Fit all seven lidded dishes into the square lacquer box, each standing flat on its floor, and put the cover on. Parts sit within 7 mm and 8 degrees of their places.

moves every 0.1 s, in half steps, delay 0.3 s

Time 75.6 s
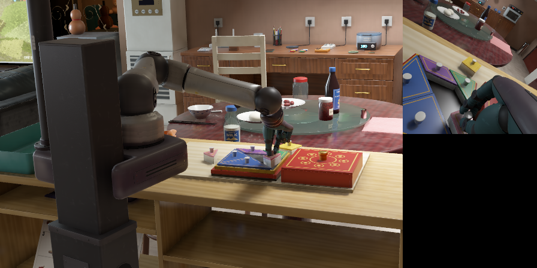C515 R544642713490598518547488588004t515535624i524553626m506556625r490543556l478541551e458573700

R501498497
hold
hold
hold
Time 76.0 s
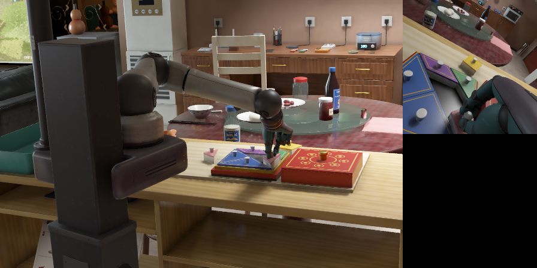C515 R544644712490598518546488588004t515535624i524552626m506555624r490543556l478541551e458574700

hold
hold
R499484498
R499472498t501512496i498493497
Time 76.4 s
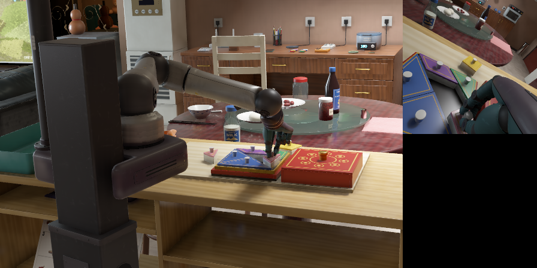C515 R544643712490598518547488588004t516535624i524552626m506556625r490543556l478541551e458573700

R499458498
R501458497
R501468497
hold
